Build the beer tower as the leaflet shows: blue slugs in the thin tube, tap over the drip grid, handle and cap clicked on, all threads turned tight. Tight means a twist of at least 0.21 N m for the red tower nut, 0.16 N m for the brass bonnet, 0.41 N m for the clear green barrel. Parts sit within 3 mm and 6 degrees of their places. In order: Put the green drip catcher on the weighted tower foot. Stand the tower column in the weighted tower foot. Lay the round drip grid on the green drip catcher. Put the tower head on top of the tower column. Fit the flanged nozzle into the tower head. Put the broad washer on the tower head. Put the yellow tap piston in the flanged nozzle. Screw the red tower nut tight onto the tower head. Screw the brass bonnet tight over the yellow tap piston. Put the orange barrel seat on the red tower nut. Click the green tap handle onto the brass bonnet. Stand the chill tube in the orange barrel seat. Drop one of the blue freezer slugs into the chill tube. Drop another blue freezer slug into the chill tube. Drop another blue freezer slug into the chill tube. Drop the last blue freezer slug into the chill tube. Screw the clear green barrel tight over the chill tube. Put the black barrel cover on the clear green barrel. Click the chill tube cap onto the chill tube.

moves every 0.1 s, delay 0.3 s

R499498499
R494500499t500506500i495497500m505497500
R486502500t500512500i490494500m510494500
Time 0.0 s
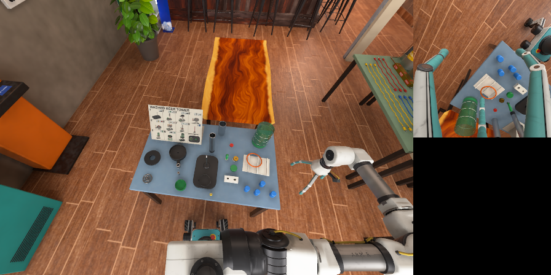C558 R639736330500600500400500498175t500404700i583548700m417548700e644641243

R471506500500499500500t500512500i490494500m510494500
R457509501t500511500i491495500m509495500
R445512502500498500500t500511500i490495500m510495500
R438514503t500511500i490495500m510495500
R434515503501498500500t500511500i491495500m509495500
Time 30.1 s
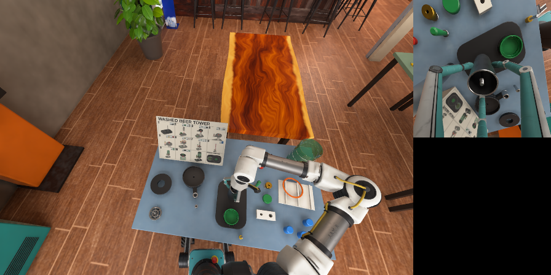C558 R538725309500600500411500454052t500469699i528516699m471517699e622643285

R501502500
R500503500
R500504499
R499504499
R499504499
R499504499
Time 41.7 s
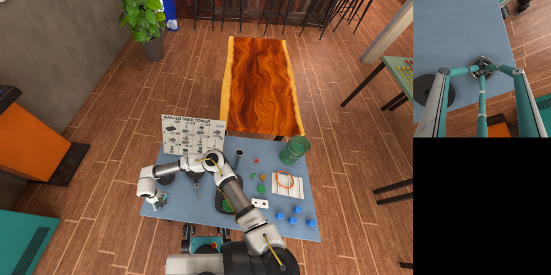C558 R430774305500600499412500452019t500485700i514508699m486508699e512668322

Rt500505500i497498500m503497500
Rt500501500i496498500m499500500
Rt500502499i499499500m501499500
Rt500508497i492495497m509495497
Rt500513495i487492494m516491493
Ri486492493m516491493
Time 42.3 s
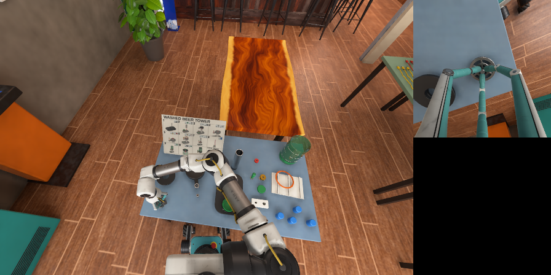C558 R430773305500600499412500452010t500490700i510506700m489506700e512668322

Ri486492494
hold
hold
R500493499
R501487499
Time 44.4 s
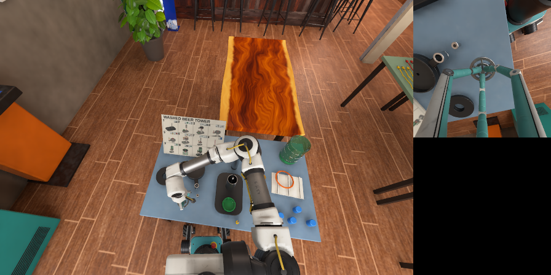C558 R470762303500600500419500441007t500492699i509506699m491506699e546653331

R566500495500493499500i486492494e563491486
R566500495500493499500e565492481
R565500496500493499500e566490477
R564500496500494499500e568492471
R560500496500495499500e566496467
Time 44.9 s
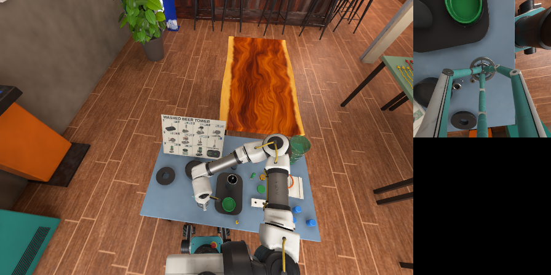C558 R499761302500600500427499432007t500492699i509506699m491506699e574648329

R553500496500496499500e565506463
R541500496e554511466
R529500498e541511472
R516499498e524509482
Re512505491
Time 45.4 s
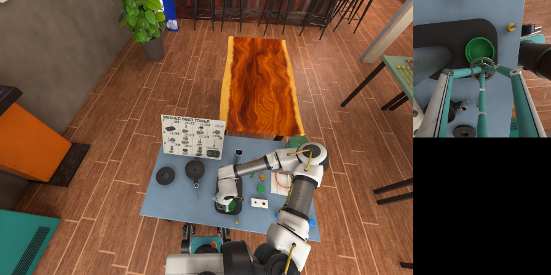C558 R524762301499600500433499426007t500492699i509506699m491506699e602646316

hold
hold
hold
hold
hold
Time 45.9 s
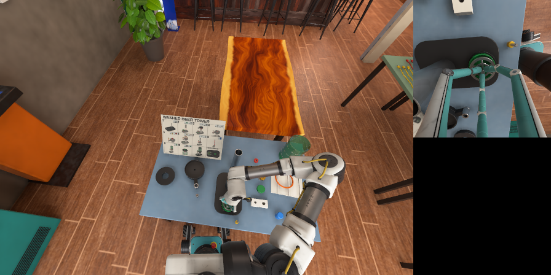C558 R534762300500600500434500425007t500492699i509506699m491506699e612649309

hold
Rt500509497m516492493
hold
hold
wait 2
R498499500
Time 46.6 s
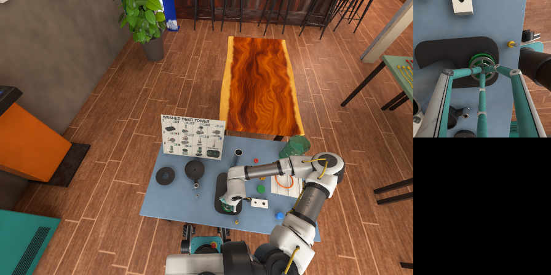C558 R534762300500600500434500425007t500492699i509506699m491506699e612649309

hold
hold
Ri485493493
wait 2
R499500499
R500501499
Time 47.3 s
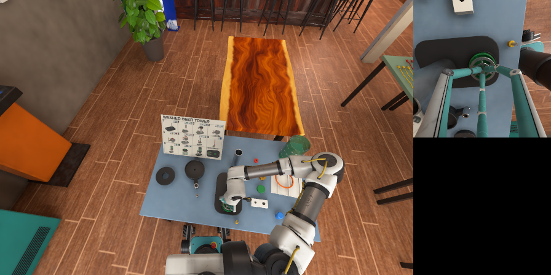C558 R534762301500600500434500425007t500492699i509506699m491506699e612649310

R500502499
R500504500
R499505500
R499505499
R499505498
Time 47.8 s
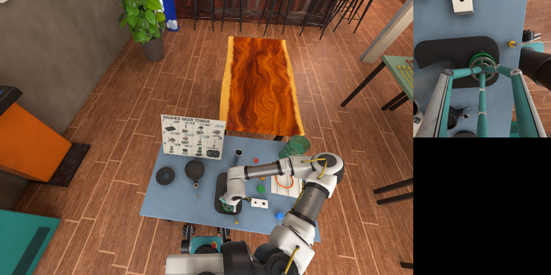C558 R534762301500600500434500425007t500492699i509506698m491506699e612649309

R499505498
R499505499
R499505500
R499504500
R500502499
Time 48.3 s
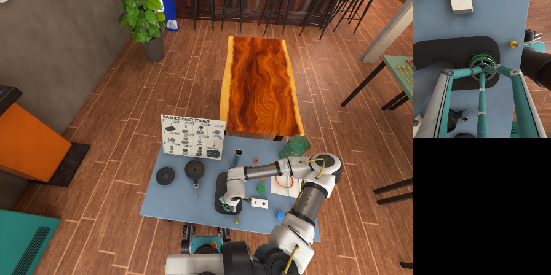C558 R534765301500600499434500425007t500492699i509506698m491506699e611651310

hold
hold
R499499499
hold
Rt500505499i492496497m508496497
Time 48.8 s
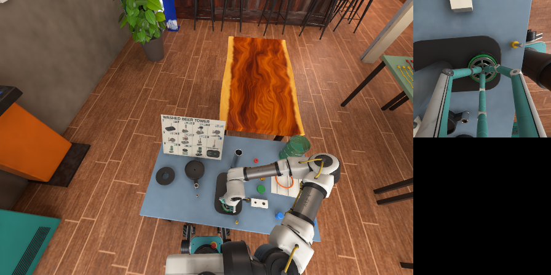C558 R534767301500600500434500425007t500492699i509506698m491506699e611652310

Rt500501500i499500500m500500501
R499498499t500499500i501500500m499500500
R499497499t500498500i501501500m499501500
R499496499t500498499i502501499m499501499
R499493499t500497500i502501500m498501500e504494497
R499488499t500490500i507504500m493504500e504491496
R499482499t500485500i512507501m488506500e507487494
R499471499t500482500i516509501m485508500e508483491
